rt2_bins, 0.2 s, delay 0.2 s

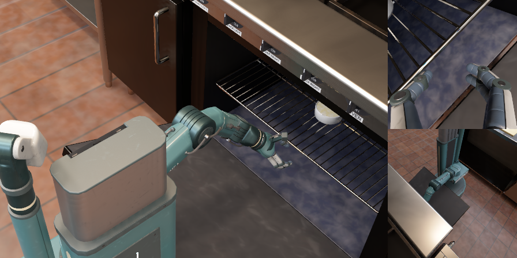R 49 -698 394, -38 -65 -66, -72 65 -23, 49, tips 0 -37 123, 10 26 123, -10 26 123. Camera -682 328 1807, 51 -45 -73, -64 -77 2

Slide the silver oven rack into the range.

0 151 152 127 145 145 134 0 128 131 133 128 135 129 128 135 129
